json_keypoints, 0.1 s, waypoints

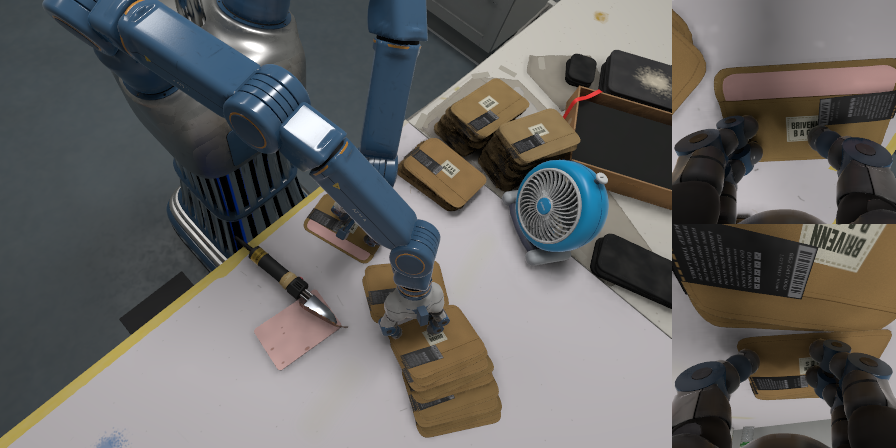R 709 -70 791, 37 -13 -92, 47 88 7, 45, tips 0 -34 116, 15 32 117, -15 33 117. L 485 8 784, -1 0 -100, -97 -26 1, 44, tips 0 34 116, 15 -33 117, -15 -33 117. Camera 705 -346 1626, -27 34 -90, 69 72 6
{"right": {"points": [664.7, -55.1, 901.9, 693.6, -98.6, 789.1, 723.9, -41.8, 793.5], "thumb": [0.0, -34.5, 115.9], "index": [15.3, 32.4, 117.4], "middle": [-15.3, 33.0, 117.4]}, "left": {"points": [485.8, 8.1, 904.3, 454.1, -0.2, 784.6, 515.7, 16.1, 784.1], "thumb": [0.0, 33.8, 115.8], "index": [15.2, -32.5, 117.0], "middle": [-15.2, -32.5, 117.0]}}

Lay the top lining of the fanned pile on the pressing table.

{"right": {"points": [667.2, -55.2, 896.4, 695.4, -98.0, 783.3, 725.4, -41.8, 787.5], "thumb": [0.0, -34.7, 116.0], "index": [15.3, 31.8, 117.0], "middle": [-15.3, 31.8, 117.0]}, "left": {"points": [484.7, 6.8, 902.5, 452.0, -1.8, 782.7, 515.6, 15.0, 782.2], "thumb": [0.0, 34.0, 115.4], "index": [15.2, -33.0, 117.2], "middle": [-15.2, -33.0, 117.2]}}
